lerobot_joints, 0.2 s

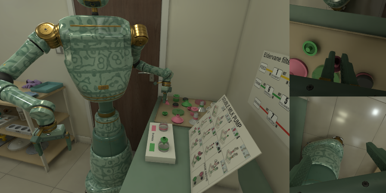R joints 37 47 -69 102 77 -91 80, 361 -243 864, 0 0 -100, 0 -100 0, 110. L joints -50 -1 50 121 78 -96 39, 30 439 874, 17 -11 -98, -80 56 -20, 12. Torso joints 464. Base. Camera 976 12 1366, -88 25 -40, 27 96 0
{"right_j1.pos": 37.4, "right_j2.pos": 46.5, "right_j3.pos": -69.5, "right_j4.pos": 101.6, "right_j5.pos": 77.1, "right_j6.pos": -91.1, "right_j7.pos": 80.1, "right_grip.pos": 100, "left_j1.pos": -49.9, "left_j2.pos": -1.1, "left_j3.pos": 50.4, "left_j4.pos": 120.5, "left_j5.pos": 77.9, "left_j6.pos": -95.7, "left_j7.pos": 39.5, "left_grip.pos": 11, "t1.pos": 463.6, "forward.pos": 0.0, "left.pos": 0.0, "turn_left.pos": 0.0}

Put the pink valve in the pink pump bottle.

{"right_j1.pos": 37.4, "right_j2.pos": 46.5, "right_j3.pos": -69.5, "right_j4.pos": 101.5, "right_j5.pos": 77.1, "right_j6.pos": -91.1, "right_j7.pos": 80.1, "right_grip.pos": 100, "left_j1.pos": -48.1, "left_j2.pos": 2.3, "left_j3.pos": 49.3, "left_j4.pos": 119.5, "left_j5.pos": 90.5, "left_j6.pos": -97.0, "left_j7.pos": 54.0, "left_grip.pos": 9, "t1.pos": 463.7, "forward.pos": 0.0, "left.pos": 0.0, "turn_left.pos": 0.0}
